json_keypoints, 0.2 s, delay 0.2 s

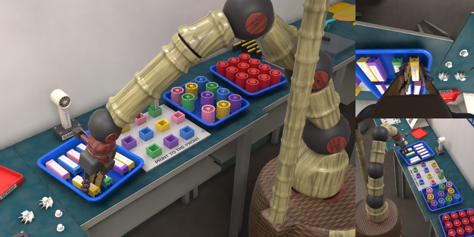R 300 613 832, 34 15 -93, -42 91 0, 24. Base. Camera -565 781 1660, 72 -38 -58, -47 -88 -1
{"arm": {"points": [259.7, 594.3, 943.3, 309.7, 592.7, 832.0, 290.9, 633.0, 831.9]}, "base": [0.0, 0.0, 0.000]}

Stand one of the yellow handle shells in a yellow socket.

{"arm": {"points": [267.5, 583.9, 967.6, 317.4, 584.5, 856.7, 303.9, 622.0, 858.0]}, "base": [0.1, 0.0, 0.000]}
